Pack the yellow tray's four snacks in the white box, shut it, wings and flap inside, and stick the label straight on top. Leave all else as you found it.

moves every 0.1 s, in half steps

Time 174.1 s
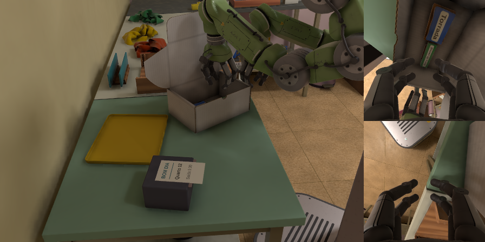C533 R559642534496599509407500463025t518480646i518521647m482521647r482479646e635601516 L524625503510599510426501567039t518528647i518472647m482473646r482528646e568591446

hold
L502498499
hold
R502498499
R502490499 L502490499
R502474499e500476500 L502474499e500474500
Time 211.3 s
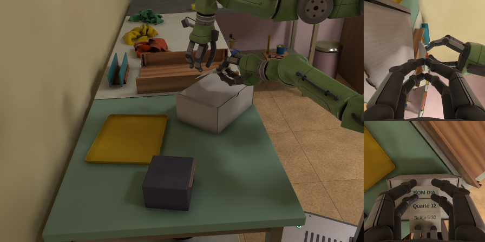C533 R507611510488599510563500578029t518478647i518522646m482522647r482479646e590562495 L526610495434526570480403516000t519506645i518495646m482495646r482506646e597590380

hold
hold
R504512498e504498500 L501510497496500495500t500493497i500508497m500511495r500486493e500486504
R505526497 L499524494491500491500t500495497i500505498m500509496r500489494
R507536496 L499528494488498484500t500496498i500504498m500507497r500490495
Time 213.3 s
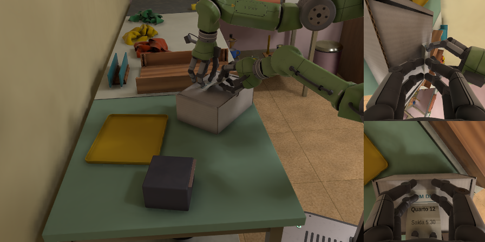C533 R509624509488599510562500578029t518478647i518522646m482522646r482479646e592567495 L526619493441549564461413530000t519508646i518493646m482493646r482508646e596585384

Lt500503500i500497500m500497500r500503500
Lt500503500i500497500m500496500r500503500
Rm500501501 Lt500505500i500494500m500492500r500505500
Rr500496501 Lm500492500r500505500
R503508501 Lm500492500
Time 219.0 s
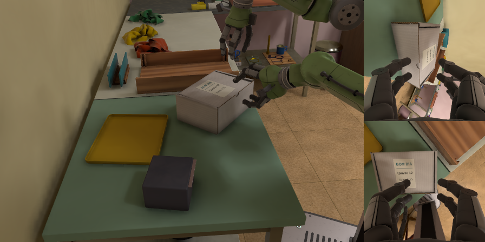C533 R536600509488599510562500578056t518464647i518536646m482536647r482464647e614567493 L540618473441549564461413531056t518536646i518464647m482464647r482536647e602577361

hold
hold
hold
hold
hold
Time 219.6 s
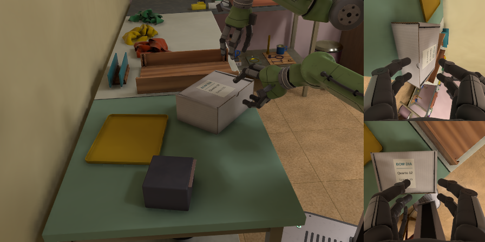C533 R536600509488599510563500578056t518464647i518536646m482536647r482464647e614567493 L540618473441549564461413531056t518536646i518464647m482464647r482536647e602577361

done
